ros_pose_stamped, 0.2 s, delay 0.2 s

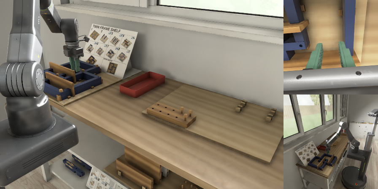R 470 284 129, 0 1 -100, 0 -100 -1, 30. Base. Camera -284 -813 609, 69 58 -44, 64 -77 0
pose: {position: {x: 0.4704, y: 0.2843, z: 0.1290}, orientation: {x: -1.000, y: 0.000, z: 0.002, w: 0.004}}
gripper: {position: 0.0302}
base: {forward: 0.0000, left: 0.0000, turn_left: 0.000}

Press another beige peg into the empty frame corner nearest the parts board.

pose: {position: {x: 0.4863, y: 0.1835, z: 0.1284}, orientation: {x: -1.000, y: 0.000, z: 0.000, w: 0.000}}
base: {forward: 0.0000, left: -0.0001, turn_left: -0.001}
